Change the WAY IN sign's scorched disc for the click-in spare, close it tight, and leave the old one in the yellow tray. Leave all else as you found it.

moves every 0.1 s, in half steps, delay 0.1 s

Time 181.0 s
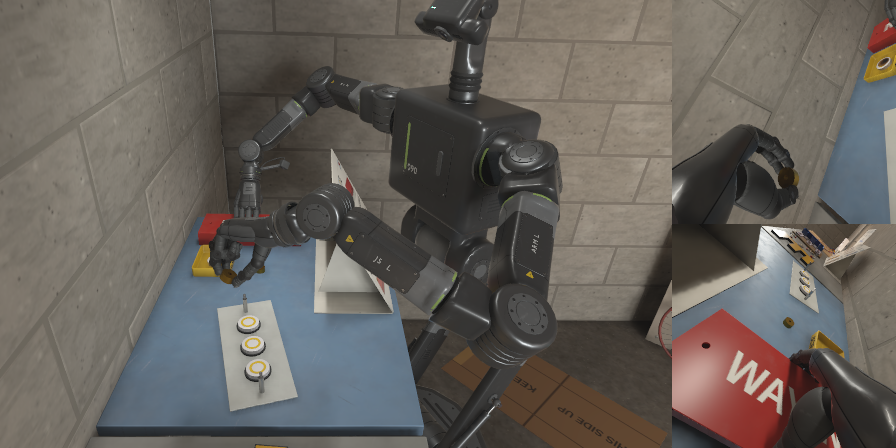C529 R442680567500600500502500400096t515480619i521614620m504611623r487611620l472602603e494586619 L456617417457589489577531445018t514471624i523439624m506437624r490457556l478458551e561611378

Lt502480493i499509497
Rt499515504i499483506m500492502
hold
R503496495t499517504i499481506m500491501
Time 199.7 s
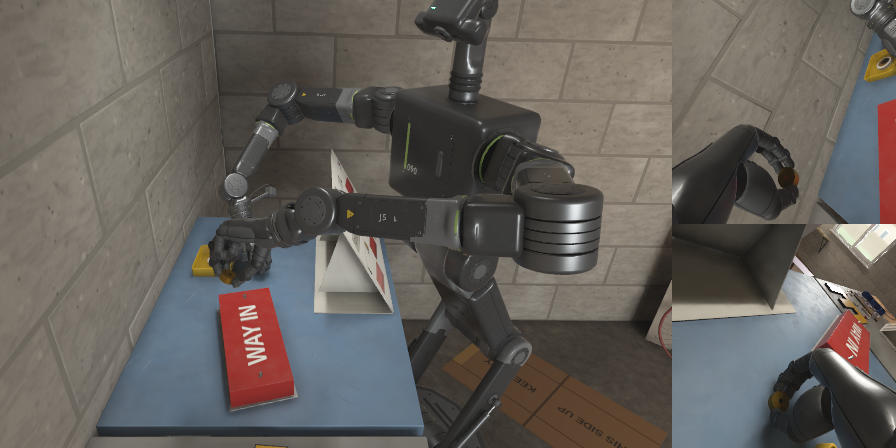C529 R451684520500600500555500417018t514530624i524562625m505562625r490542556l478542551e467592592 L456617416456589489577531445018t515471624i524439625m506437624r490457556l478458551e564566374

hold
hold
hold
R502474492500492504500e496484495 L507510499502490496500
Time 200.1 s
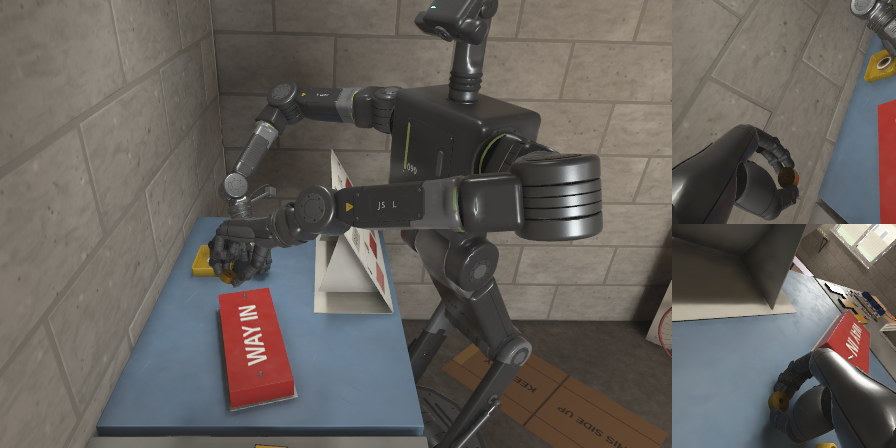C529 R451684520500600500555500417018t514530624i524562625m505562625r490542556l478542551e467592592 L456617417456589489577531445018t515471624i524439625m506437624r490457556l478458551e563559376

R502452483500480509500 L509522500506478494500
R503440465499460515500 L511536501511464492500
R505448453498444520500 L512542500514454492500
R504452443498434524500e471476445 L513546498515448492500
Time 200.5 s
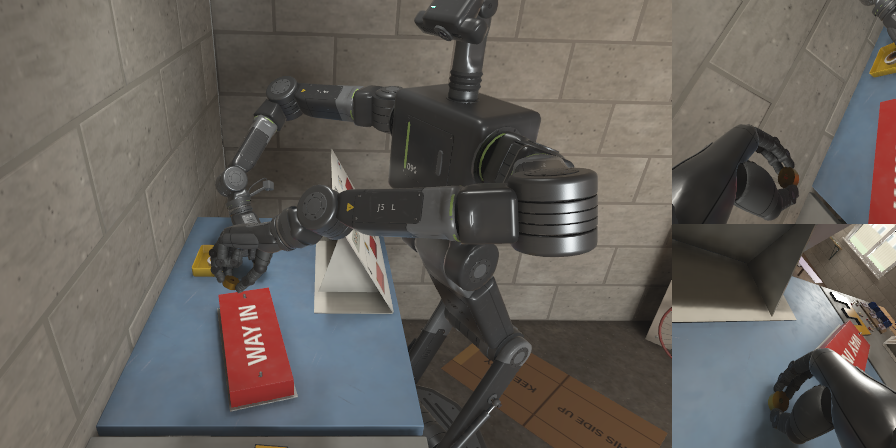C529 R451677517495600499566503425018t514530624i524562625m505562625r490542556l478542551e466588591 L457622417462591487585529456018t515471624i524439625m506437624r490457556l478458551e563565375

R501456444498432524500e470474438 L513548498515446492500e477546501
R503460445501430519500e472476430 L513550500516448491500e468534508
R501462444502430513500e473482419 L512548502516446491500
R500468441505430507500e472486410 L513552500515446490500
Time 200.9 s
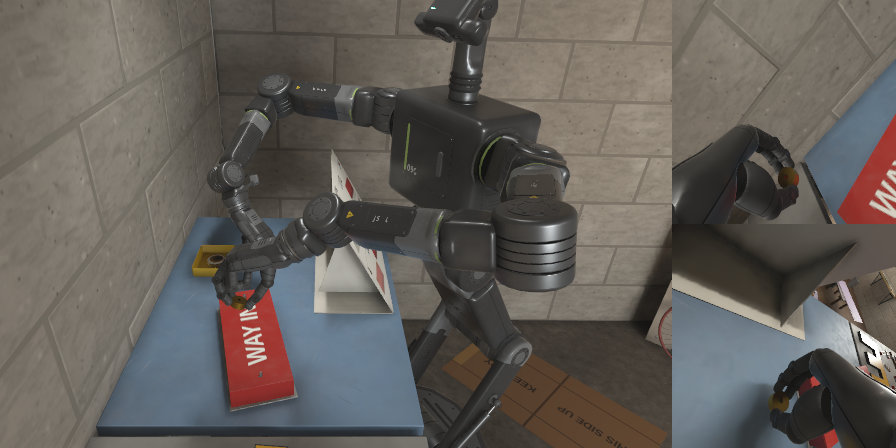C529 R451669506481598493591514461018t514530624i524562625m505562625r490542556l478542551e460583580 L460631416472595485596527492018t515471624i524439625m506437624r490457556l478458551e558574374

R498470442507430504500e474490402 L513552500515446490500
R498474440509430500500e480494394 L513550500515448490500
R498476440511428497500t503520493r499501500e486496383 L514550499515446490500
R498482440515430492500e495502375 L514554499515446490500
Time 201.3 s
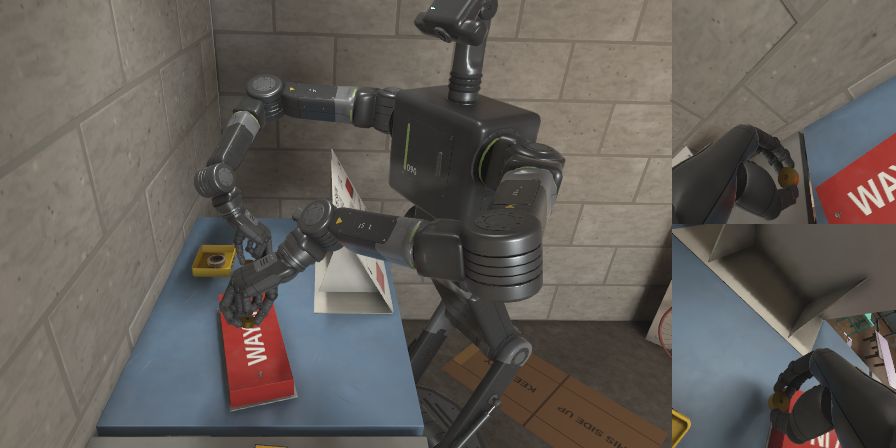C529 R450663494483598488598518509018t514530624i524562625m505562625r490542556l478542551e455581561 L462642416484598487594519529018t515471624i524439625m506437624r490457556l478458551e551580377

R498482442516432491500e505506373 L513550498515448490500e473522512
R498484442516434491500e514508373 L512548500515450490500e465532522
R498484444516436491500 L512542500514454492500e471530520
R500490454515448492500 L511538501511462492500
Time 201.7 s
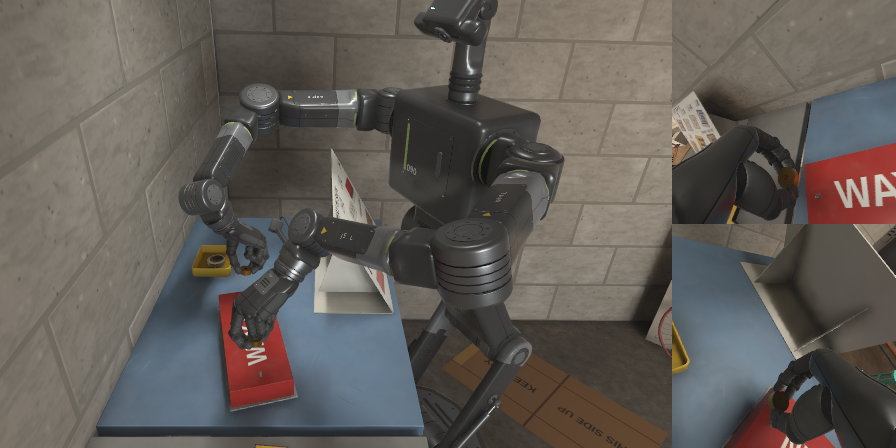C529 R449660483494600492584509554018t515530624i524562625m505562625r490543556l478542551e455582537 L465652416495600494578508562018t515471624i524439625m506437624r490457556l478458551e544586382

R502490467513460493500 L509526500507472495500
R502494483506478497500 L505512503505484496500
L504502502501494498500
L501498503
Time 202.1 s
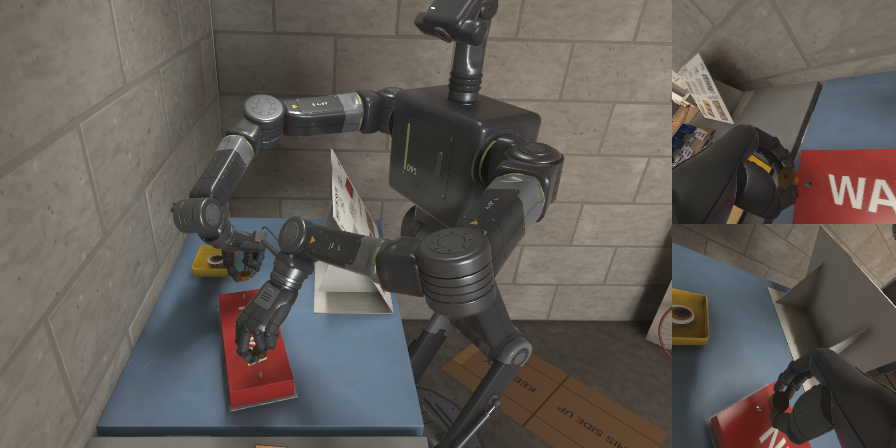C529 R449659476501600500565499576018t515530624i524562625m505562625r490543556l478542551e459584521 L467659416500600500564500577018t515471624i524439625m506437624r490457556l478458551e541591384

hold
hold
hold
hold
R501498503
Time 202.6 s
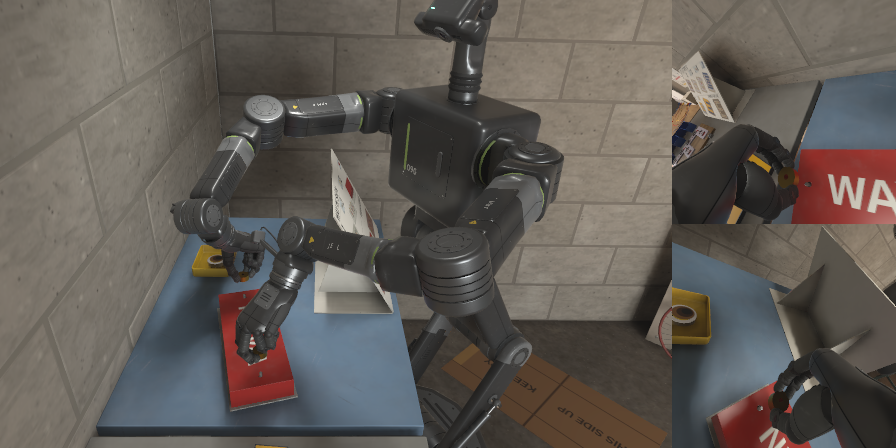C529 R449659476500600500565500576018t515530624i524562625m505562625r490543556l478542551e459584521 L467659416500600500564500577018t515471624i524439625m506437624r490457556l478458551e540591384

R500498504
hold
hold
hold
R502518501 L501518503
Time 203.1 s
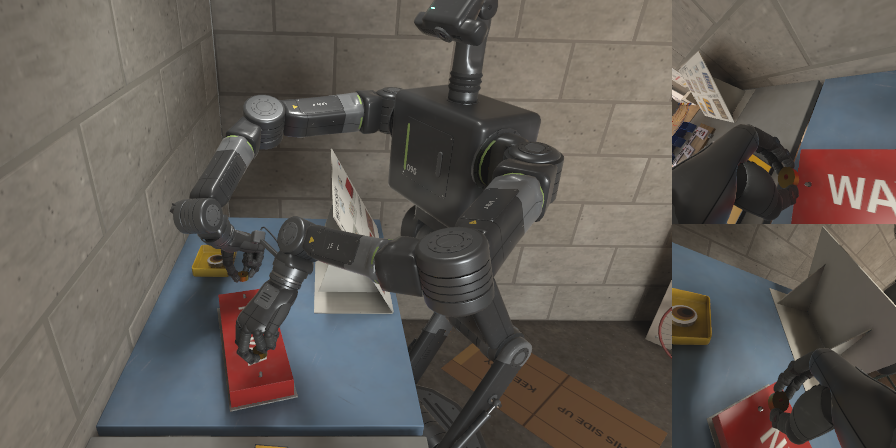C529 R449659476500600500565500576018t515530624i524562625m505562625r490543556l478542551e459584521 L467659416500600500564500577018t515471624i524439625m506437624r490457556l478458551e540591384

R502538501 L501538503
R504550502 L501550503
R501544503 L499544502
R501528503 L501526503
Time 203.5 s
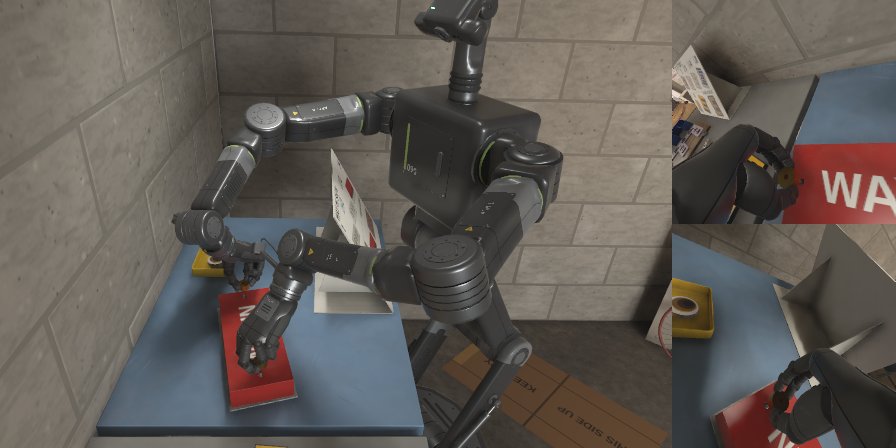C529 R449666476500600500565500576018t515530624i524562625m505562625r490543556l478542551e460588520 L466666416500600500564500577018t515471624i524439625m506437624r490457556l478458551e540595385

L503510504
hold
Lt502481494
hold
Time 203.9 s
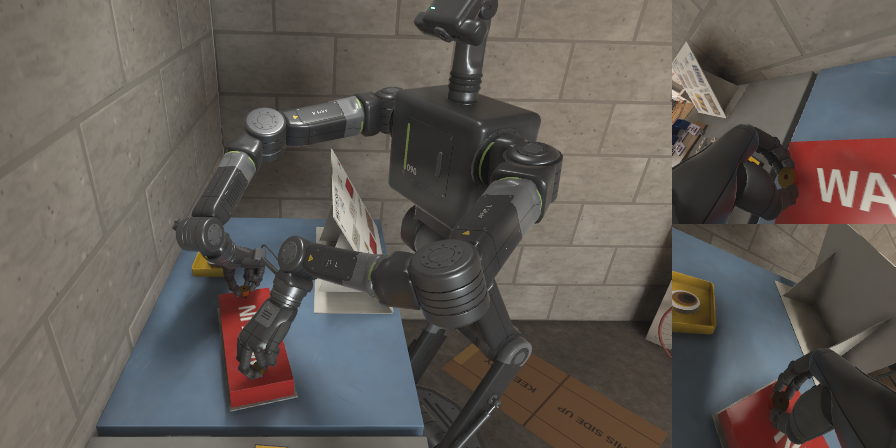C529 R449669476500600500565500576018t515530624i524562625m505562625r490543556l478542551e460591519 L466669416500600500564500577018t515471624i524439625m506437624r490457556l478458551e540597386

hold
hold
L499496502
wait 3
R504500502 L502500501
R504504502t503519494i498488496 L502504501
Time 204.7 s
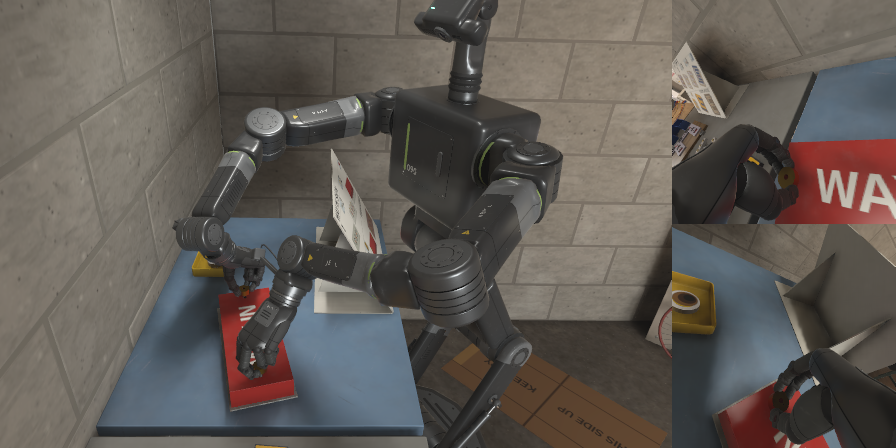C529 R449669476500600500565500576018t515530624i524562625m505562625r489543556l478542551e460591519 L466669416500600500564500577018t515471624i524439625m506437624r490457556l478458551e540597386

R504506502 L503506504
R501506503e503498490 L503506504
R501506503e503500490 L502508501
R502506501 L502508501
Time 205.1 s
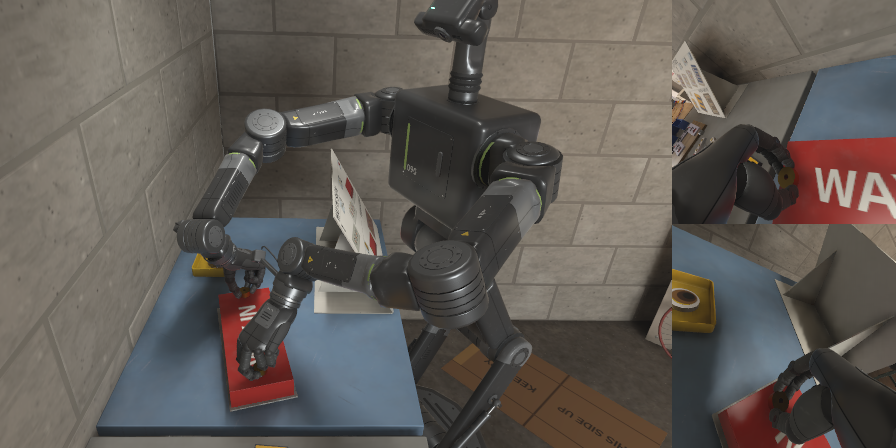C529 R449670476500600500565500576018t515529624i524562625m505562625r490543556l478542551e460591519 L466670416500600500564500577018t515471624i524439625m506437624r490457556l478458551e539598386

R502506501 L502506501
R501494503 L501494503
hold
hold
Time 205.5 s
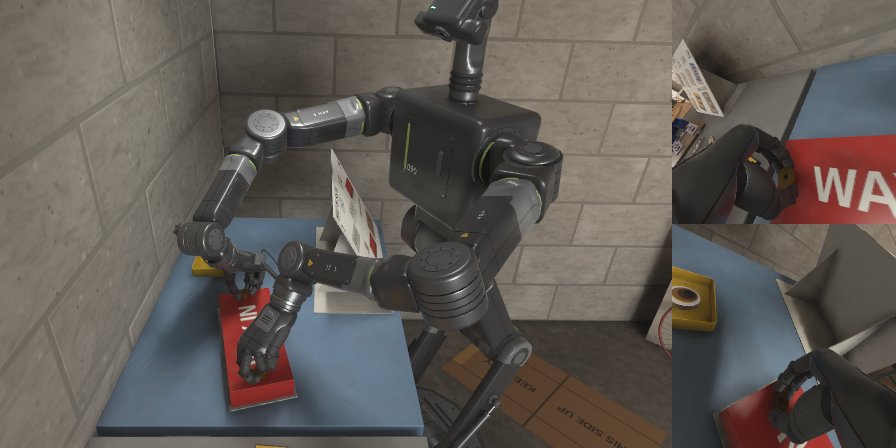C529 R449671476500600500565500576018t515529624i524562625m505562625r490543556l478542551e461591518 L466671416500600500564500577018t515471624i524439625m506437624r490457556l478458551e539598386

hold
hold
hold
R502500501500498500500 L502500501
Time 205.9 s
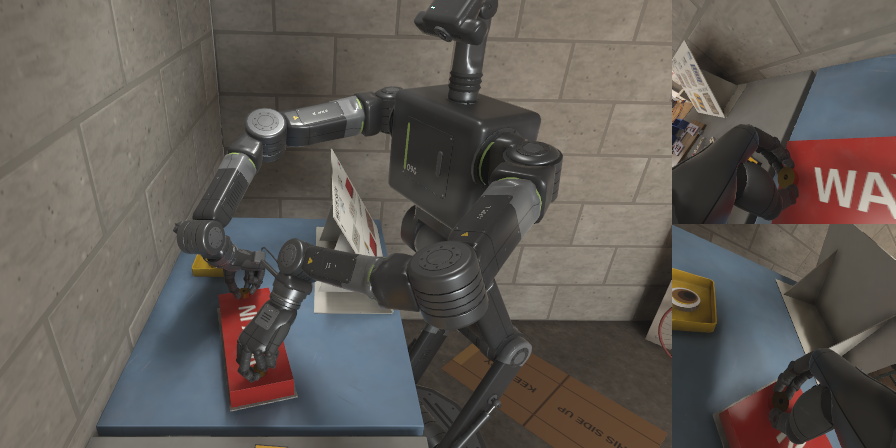C529 R449671476500600500565500576018t515529624i524562625m505562625r490543556l478542551e460591519 L466671416500600500564500577018t515471624i524439625m506437624r490457556l478458551e539598386

R504502502 L502506501502500501500
R504504502 L502506501
hold
hold
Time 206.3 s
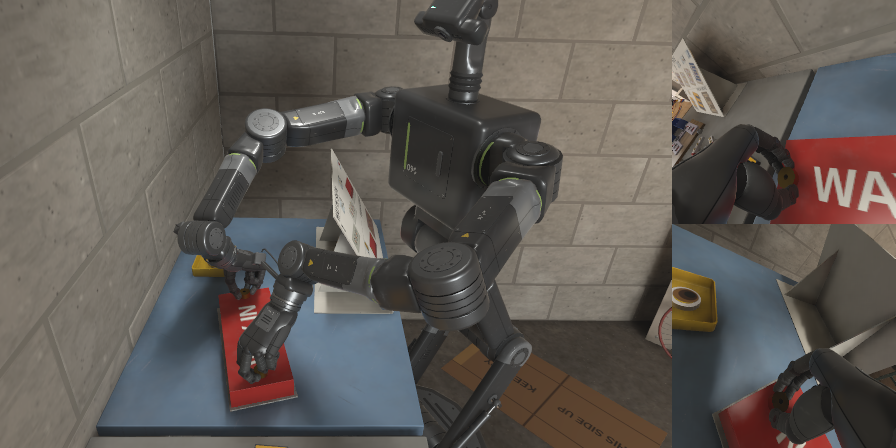C529 R449671476500600500564500577018t515529624i524562625m505562625r490543556l478542551e461591518 L466672416500600500564500577018t515471624i524439625m506437624r490457556l478458551e540599386

hold
L503496504
Rt501520494m501491496
hold
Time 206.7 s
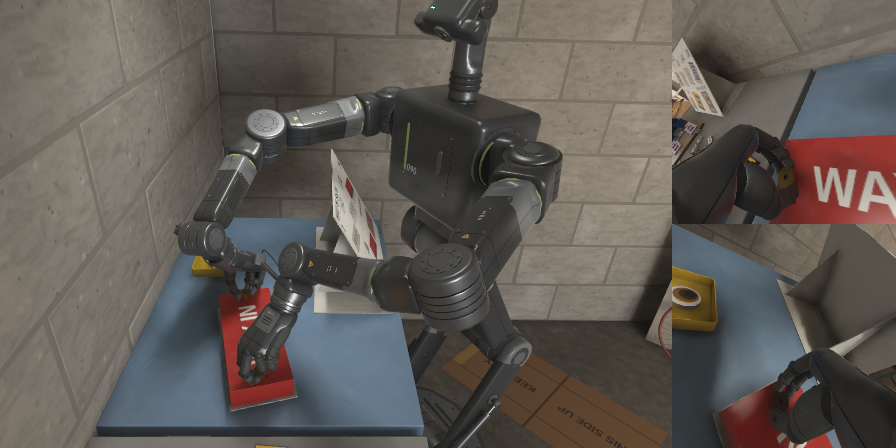C529 R449671476500600500564500577018t515529624i524562625m505562625r490543556l478542551e461591518 L466672416499600501564500577018t515470624i524439625m506437624r490457556l478458551e540599386

hold
hold
hold
Re501510503
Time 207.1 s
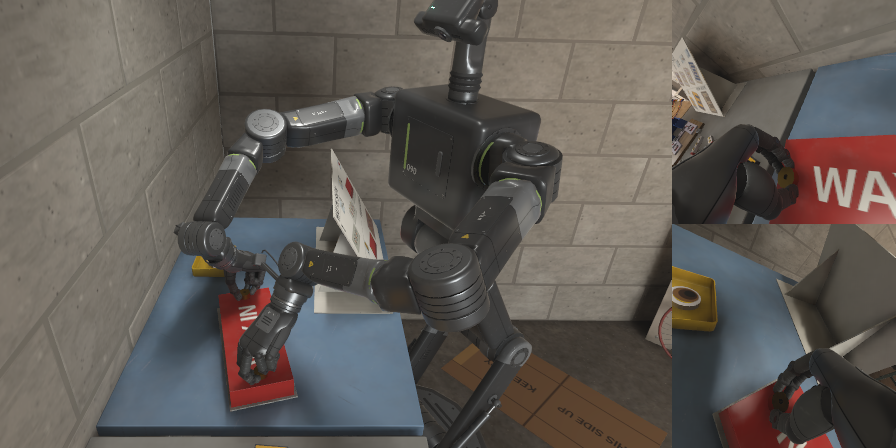C529 R449671476500600500564500577018t514529624i524561625m506562625r489543556l478542551e461591518 L466672416499600500564500577018t515470624i524439625m506437624r490457556l478458551e540599386

Re500522504
Re500534512
Re501538514
Re503540511
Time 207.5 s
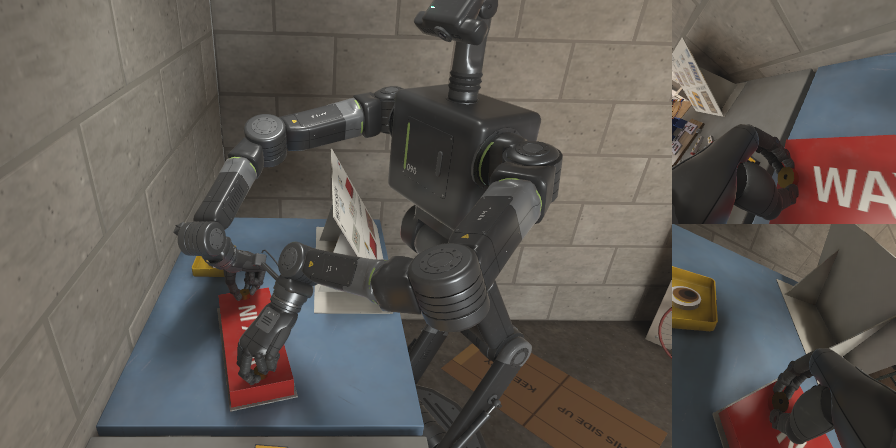C529 R449671476500600500564500577018t514529624i524561625m506562625r490543556l478542551e460595520 L466672416499600501564500577018t515470624i524439625m506437624r490457556l478458551e540599386

Rt503521493e505542507
R503498504501504503500 L503496504500506500500
R503500504501516503500e502522508 L504496502499516497500
R501500503499540502500 L504494502499540497500
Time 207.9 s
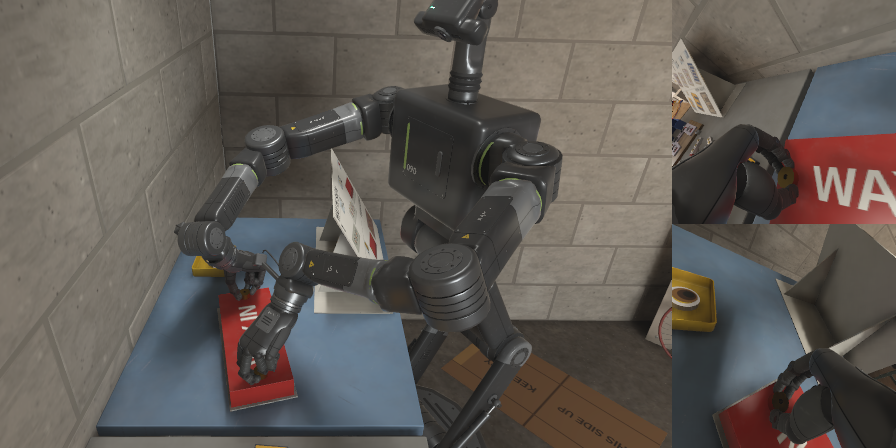C529 R449671476500600500565500576018t514529624i524561625m506562625r490543556l478542551e461602522 L466672416500600501565500576018t515470624i524438625m506437624r490457556l478458551e540599386

R501500503497576501500 L504494502498576499500t500482494i498510496
R501500503497600501500 L504496502500602500500e555470462
R503500504500610500500 L504496502500612500500
R501500503498602499500t505520494e488512576 L504496502502604501500e533452477
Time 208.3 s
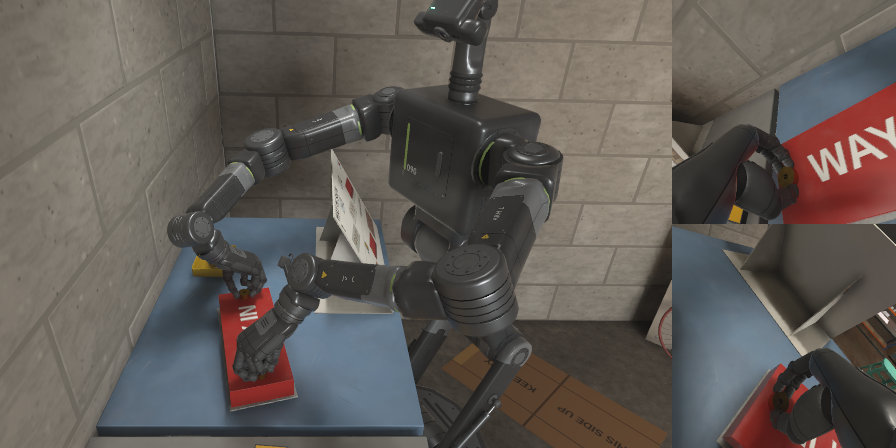C529 R449672476499600500594501533018t513529624i524561625m506562625r490543556l478542551e460605529 L466672416501600500594499533018t515470624i523438625m506437624r490457556l478458551e547595380

R501498503498578499500 L504494502502578501500
R500498504498558499500 L504494502502558501500e490450501
R500498504500548500500 L502496501502546501500
R502498505500546500500 L502494501500544500500
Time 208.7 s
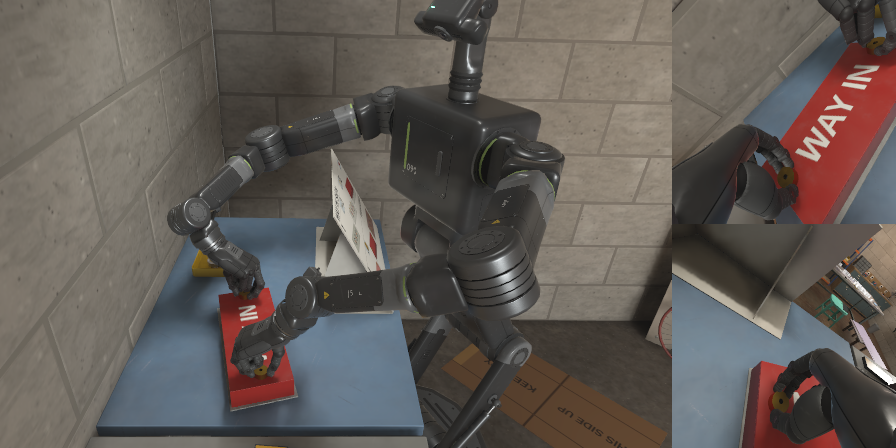C529 R449671476500600500599500483018t514529624i524561625m506562625r490543556l478542551e458607542 L467672416501600500598499483018t515470624i523438625m506437624r490457556l478458551e551587378

R502500505499544502500 L502494501499544502500
R502500505497544501500 L500494500499544502500
R502498505498544499500 L500494500499544502500e513544493
R501498503500544500500e500498541 L502494501500544500500
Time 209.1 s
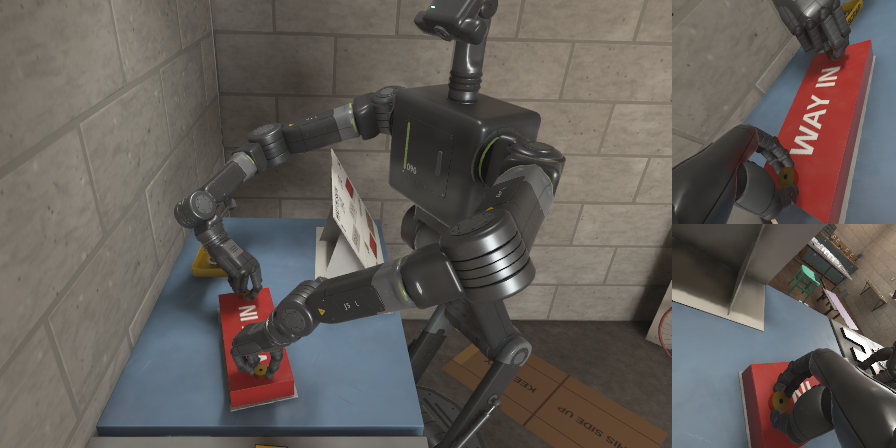C529 R449671476499600500589501454018t514529624i524561625m506562625r490543556l478542551e458609551 L467672416501600500589499455018t515470624i523438624m506437624r490457556l478458551e548581379

R501500503500542500500t506520494 L502494501502544501500e518576496
R503498504500544500500 L502494501502544501500e510570503
R502500505500562500500 L499494502500562500500e496578516
R502500505499584502500 L502494501500584500500
